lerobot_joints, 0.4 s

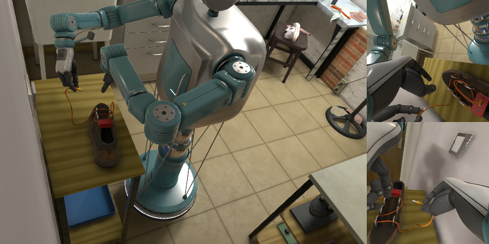R joints 59 25 -47 87 82 -73 -7, 492 -35 233, -24 27 -93, 54 84 10, 0, tips 15 38 124, 17 56 125, 6 45 63. L joints 86 24 -86 108 89 -63 -42, 388 -19 231, 32 1 -95, 46 87 17, 6, tips 15 -32 124, 15 -62 126, 6 -43 73. Torso joints 407. Base. Camera 604 781 1010, -42 -54 -73, -89 38 23
{"right_j1.pos": 59.2, "right_j2.pos": 24.6, "right_j3.pos": -47.1, "right_j4.pos": 86.6, "right_j5.pos": 82.1, "right_j6.pos": -72.6, "right_j7.pos": -7.0, "right_grip.pos": 0, "right_thumb_x.pos": 15.2, "right_thumb_y.pos": 38.2, "right_thumb_z.pos": 124.4, "right_index_x.pos": 16.5, "right_index_y.pos": 56.0, "right_index_z.pos": 125.2, "right_middle_x.pos": 6.4, "right_middle_y.pos": 45.4, "right_middle_z.pos": 63.4, "left_j1.pos": 86.4, "left_j2.pos": 23.7, "left_j3.pos": -85.7, "left_j4.pos": 107.7, "left_j5.pos": 89.4, "left_j6.pos": -62.8, "left_j7.pos": -42.0, "left_grip.pos": 6, "left_thumb_x.pos": 15.3, "left_thumb_y.pos": -32.1, "left_thumb_z.pos": 123.9, "left_index_x.pos": 15.3, "left_index_y.pos": -61.8, "left_index_z.pos": 125.7, "left_middle_x.pos": 6.3, "left_middle_y.pos": -43.4, "left_middle_z.pos": 73.3, "t1.pos": 407.0, "forward.pos": 0.0, "left.pos": 0.0, "turn_left.pos": 0.0}

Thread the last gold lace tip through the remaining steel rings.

{"right_j1.pos": 59.8, "right_j2.pos": 24.9, "right_j3.pos": -48.5, "right_j4.pos": 88.2, "right_j5.pos": 75.4, "right_j6.pos": -69.8, "right_j7.pos": -5.7, "right_grip.pos": 0, "right_thumb_x.pos": 16.2, "right_thumb_y.pos": 49.2, "right_thumb_z.pos": 120.8, "right_index_x.pos": 18.0, "right_index_y.pos": 45.7, "right_index_z.pos": 121.5, "right_middle_x.pos": 6.3, "right_middle_y.pos": 44.8, "right_middle_z.pos": 63.6, "left_j1.pos": 90.4, "left_j2.pos": 13.1, "left_j3.pos": -92.9, "left_j4.pos": 108.0, "left_j5.pos": 86.9, "left_j6.pos": -69.8, "left_j7.pos": -25.2, "left_grip.pos": 6, "left_thumb_x.pos": 15.4, "left_thumb_y.pos": -31.8, "left_thumb_z.pos": 124.0, "left_index_x.pos": 15.0, "left_index_y.pos": -61.4, "left_index_z.pos": 125.7, "left_middle_x.pos": 6.3, "left_middle_y.pos": -43.5, "left_middle_z.pos": 74.0, "t1.pos": 406.6, "forward.pos": -0.1, "left.pos": 0.1, "turn_left.pos": 0.0}
